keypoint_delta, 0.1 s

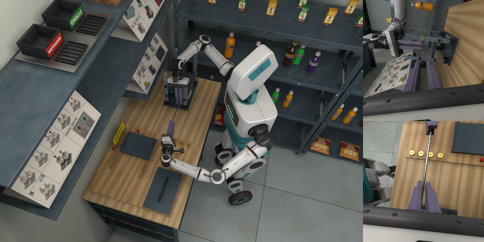R -23 1505 1139, 5 91 -41, -94 18 29, 10. L -70 1511 976, 10 6 99, 25 96 -9, 17. Base. Camera 1727, -1 83 55, 100 1 0

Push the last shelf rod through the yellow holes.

R500500501512498495490502502 L500500500496484502504516499 B500500500
